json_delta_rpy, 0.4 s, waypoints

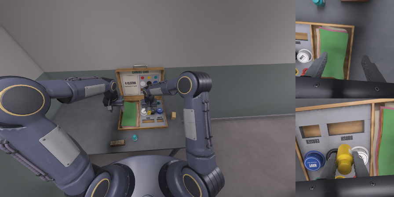R 500 -36 120, 0 0 -100, -1 100 0, 31. L 436 180 233, 1 1 -100, 0 100 1, 69. Base. Head -3 49. Camera 51 -3 781, 66 -3 -75, -5 -100 0

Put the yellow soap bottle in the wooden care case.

{"right": {"position": {"x": 138.3, "y": -29.9, "z": -15.8}, "rotation": {"roll": -0.1, "pitch": -0.3, "yaw": 0.0}, "grip": 0.24}, "left": {"position": {"x": 0.1, "y": 0.1, "z": -0.2}}, "head": {"pan": 0.1, "tilt": 0.0}}
